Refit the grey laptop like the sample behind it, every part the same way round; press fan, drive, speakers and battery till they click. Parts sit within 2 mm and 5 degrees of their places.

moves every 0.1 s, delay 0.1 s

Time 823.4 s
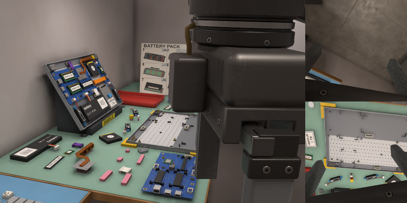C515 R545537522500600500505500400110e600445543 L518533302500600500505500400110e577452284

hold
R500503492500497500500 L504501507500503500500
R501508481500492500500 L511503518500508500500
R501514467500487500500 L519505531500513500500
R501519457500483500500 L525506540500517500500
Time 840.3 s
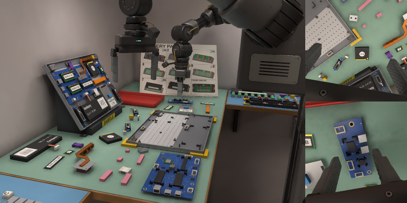C515 R539587610500600500518500598053e585488636 L492542470500600500409500458110e487447414

hold
R501508500
R501515501e502514502
R501518501e502518502
R501514501e501513501
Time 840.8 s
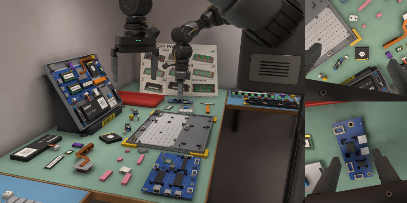C515 R539591610500600500518500598053e585492636 L492542470500600500409500458110e487447414

R501510500e499507500
R500505500e499501500
R500502500
hold
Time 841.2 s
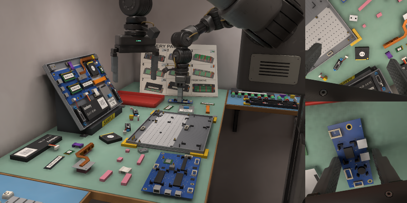C515 R540594610500600500518500598053e585494636 L492542470500600500409500458110e487447414

hold
R500500500500500500484
hold
hold
hold
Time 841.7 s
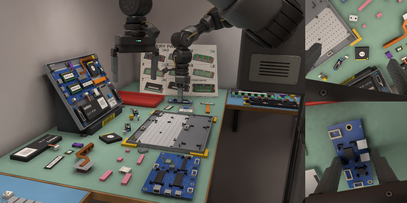C515 R539594610500600500518500598043e585494636 L492542470500600500409500458110e487447414

hold
R500496500500500500493
R500491500500500500504
R500484500
R500480497
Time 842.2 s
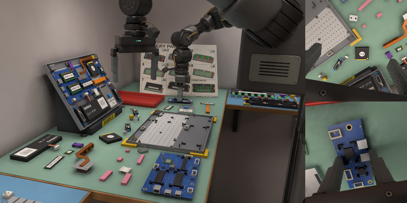C515 R539592610500600500518500598042e586492636 L492542470500600500409500458110e487447414

R498478487
R495480475500501500500
R492487461500502500500
R490495453500503500500
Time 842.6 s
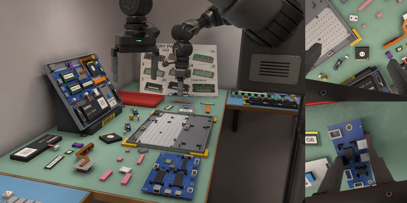C515 R538584604500600500519500598042e581489635 L492542470500600500409500458110e487447414

R490499448e456496484
R490500448500502500500
R490500447500503500500
R490501447
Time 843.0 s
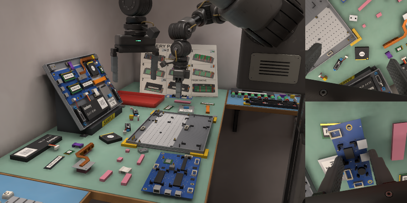C515 R535584584500600501522499598042e563488627 L492542470500600500409500458110e486447414

R489500448499503500500
R490500448e453499464
R490504451499503500500e457503464
R492509456500502500500e461508464
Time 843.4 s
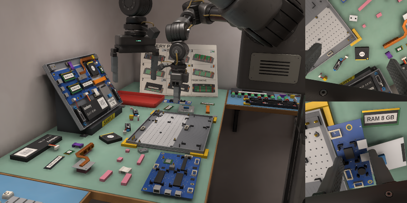C515 R531584563500600500525500597042e545488613 L492542470500600500409500459110e487447414

R494509467
R496506479500501500500
R498503491
R500501497
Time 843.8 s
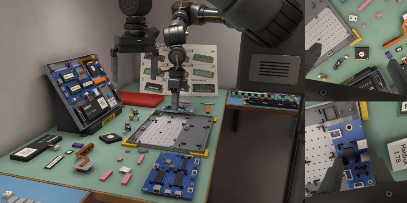C515 R529587551500600500528500596042e537492604 L491542470500600500409500458110e487447414

hold
hold
hold
R500506500
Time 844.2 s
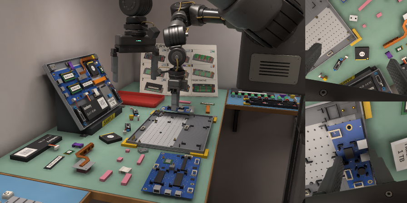C515 R529587551500600500528500596042e537492604 L492542470500600500409500459110e487447414

R500511501
R500513501
R500510501
R500507500
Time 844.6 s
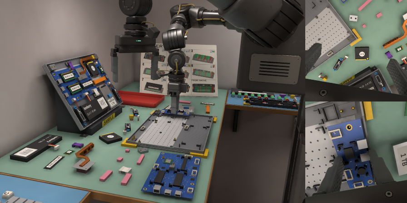C515 R529592551500600500528500596042e537495604 L492542470500600500409500458110e487447414

R501504500
R500504500
R500504500
hold
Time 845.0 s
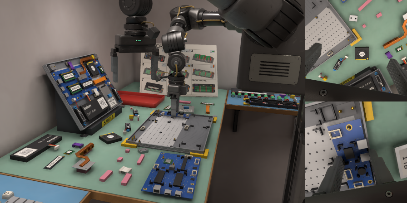C515 R529593551500600500528500596042e537497604 L492542470500600500409500458110e487447414

hold
R500501500500500500510
R500501500500500500505
hold
hold
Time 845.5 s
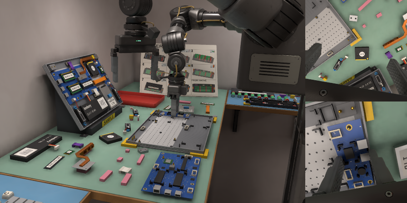C515 R529593551500600500528500596047e537497604 L492542470500600500409500458110e487447414

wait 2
R500498500
R500494500
R500487500
R500481500
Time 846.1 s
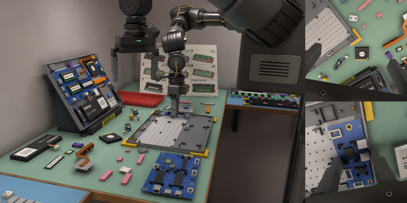C515 R529592551500600500528500596047e537495605 L491542470500600500409500458110e487447414

R500482500500512500500
R500490500500533500500e501490501
R500497499500550500500
R500500500500557500500
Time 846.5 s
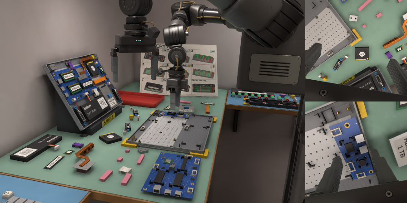C515 R529586551500600500553500585047e537491605 L492542470500600500409500458110e487447414

R495497505499549500500
R487492516498532500500
R477490527498519500495
R468494536497515501500e523492522
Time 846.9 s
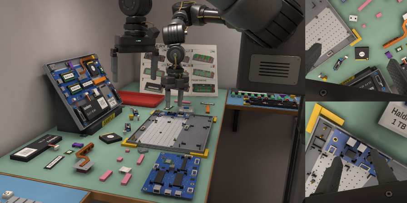C515 R526584555500600498590501543047e542490610 L491542470500600500409500458110e487447414

R463498539497516501500
R460500539496516500500
R459500534496516500500
R458500531496517500500
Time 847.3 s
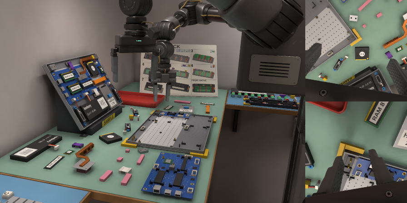C515 R511584570499600494598502522042e548490616 L492542470500600500409500458110e487447414

R457499526497517501500
R456500522497517500500
R454500517496516500500e483503485
R452500513496516500500e478502479
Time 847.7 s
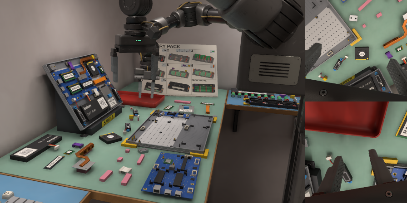C515 R493584579498599489600502499042e544492612 L492542470500600500409500458110e487447414

R454503510497516500500
R456508507497515499500
R464509504497513499500
R474507502498509500500
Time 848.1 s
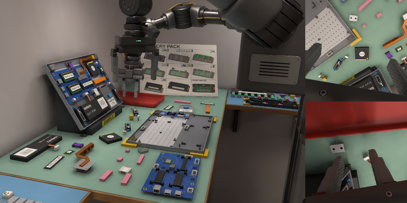C515 R476585583496599484598500478042e534495601 L492542470500600500409500458110e487447414

R486504501
R494502501500502501500
hold
hold
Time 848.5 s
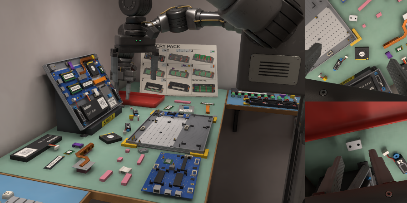C515 R470587583495598483596500472042e532497598 L492542470500600500409500459110e487447414

hold
R500509500500499500500
R500517501500498499500
R500521501
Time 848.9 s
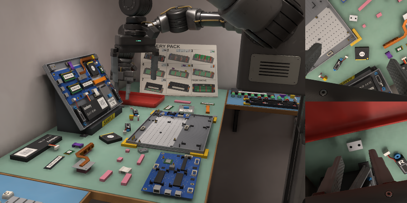C515 R470589583495598483596500472042e531499597 L492542470500600500409500458110e487447414

R500517500
R500511500
R500506500
R500502500
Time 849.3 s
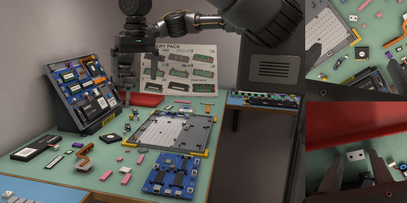C515 R470595584496598483596499473042e530503596 L491542470500600500409500458110e487447414

hold
hold
R500500500500499500481
hold
hold
